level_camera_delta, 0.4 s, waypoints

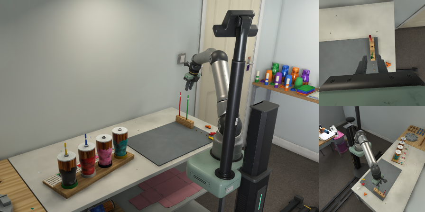R 218 694 2042, -18 96 21, 75 0 66, 26. Base. Camera 986, 1 38 93, 100 -2 0

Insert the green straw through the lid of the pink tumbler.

R499499499500500500500 B500503500
